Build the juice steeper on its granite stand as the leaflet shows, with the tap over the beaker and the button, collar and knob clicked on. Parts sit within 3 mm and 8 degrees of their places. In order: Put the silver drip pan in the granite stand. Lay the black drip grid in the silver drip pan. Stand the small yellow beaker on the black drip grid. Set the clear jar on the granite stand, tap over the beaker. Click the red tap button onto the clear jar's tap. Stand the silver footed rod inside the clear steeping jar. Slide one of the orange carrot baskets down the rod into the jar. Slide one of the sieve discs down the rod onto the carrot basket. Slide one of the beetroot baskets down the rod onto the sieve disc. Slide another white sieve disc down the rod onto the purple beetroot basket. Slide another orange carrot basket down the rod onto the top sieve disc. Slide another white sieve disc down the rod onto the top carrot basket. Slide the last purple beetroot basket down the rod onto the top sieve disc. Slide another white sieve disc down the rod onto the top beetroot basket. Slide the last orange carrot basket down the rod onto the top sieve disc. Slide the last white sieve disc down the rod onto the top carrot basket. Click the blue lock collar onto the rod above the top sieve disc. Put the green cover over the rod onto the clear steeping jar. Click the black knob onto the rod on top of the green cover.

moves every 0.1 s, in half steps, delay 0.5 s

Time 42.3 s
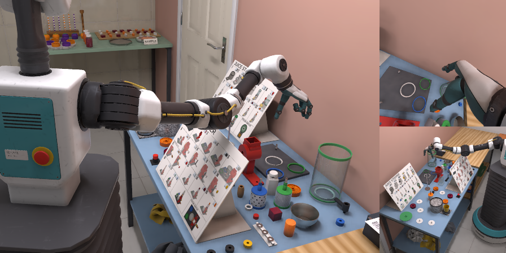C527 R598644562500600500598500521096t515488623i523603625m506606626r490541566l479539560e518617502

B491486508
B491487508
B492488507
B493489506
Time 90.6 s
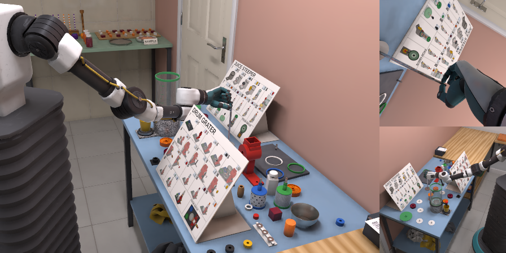C527 R551658610594524477524500597000t518536605i519553607m506543573r490540565l479539559e450626538

Rm500500497l500500498
Rm500500497r500501497l500501498
hold
Rt502512493m500500497l500501498
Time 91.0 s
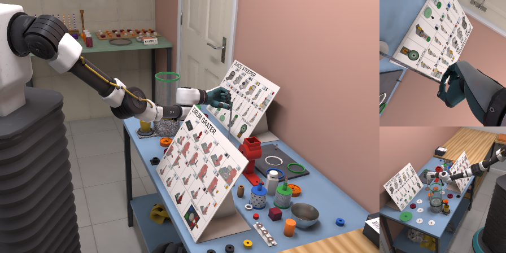C527 R551658610594524477524500597000t518537606i520553608m506544569r490540561l479539556e450626538

R497492500m500501498r499501498
R497490500
R496484499
R496476499m500501499r500502499l500501499
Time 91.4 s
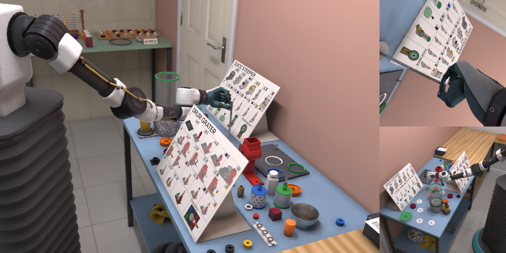C527 R551658610594524477524500597000t517537606i519552608m506544566r490541558l479540553e450626538

R493464498
R489454503
R483444505500498500500
R474434511
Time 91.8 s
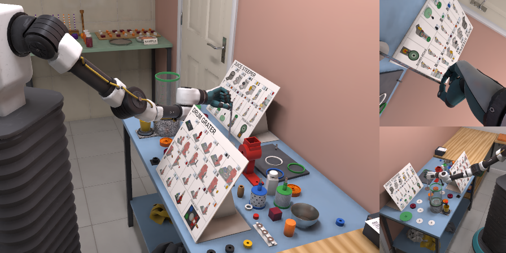C527 R551658610594524477524500597000t517537606i519552608m506544563r490542556l478541551e450626539

R467426515500496500500
R459420520500496500500
R453412523500496500500
R447408529501494499500
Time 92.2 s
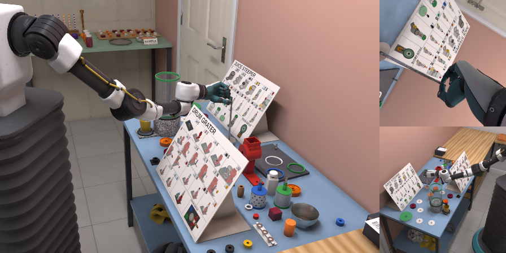C527 R550651611594524477523500597000t518537606i519552608m506545562r490543555l478542551e450627537

R444406531501494499500
R441406531500494500500
R441404531
R439406531500496500500
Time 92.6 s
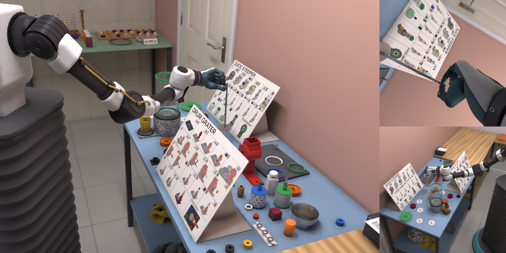C527 R543636614595524480521500598000t518537606i519552608m506545562r490543555l478542550e449628535

R437408533500496500500
R434410533500496500500
R430412534500496500500
R429418533500496500500
